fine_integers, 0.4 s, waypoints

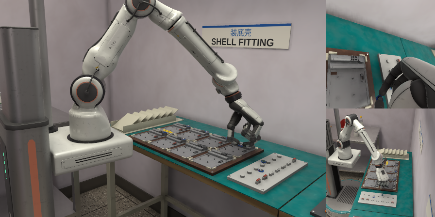R 564 -301 47, -24 0 -97, 79 -59 -20, 3, tips 25 49 155, 25 83 157, 9 64 89, -15 60 79, -31 59 72. Base. Camera -341 -998 456, 58 78 -23, 81 -59 2
56420,-30106,4664,-26816,-13705,3209,337,2464,4899,15501,2536,8337,15684,897,6394,8895,-1456,5995,7940,-3116,5921,7214,0,0,0

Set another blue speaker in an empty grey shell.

53521,-23304,4700,-29930,-8313,1716,9,2581,5831,15064,2725,7469,15245,900,6397,8886,-1483,6043,7904,-3051,5912,7207,-6,0,0
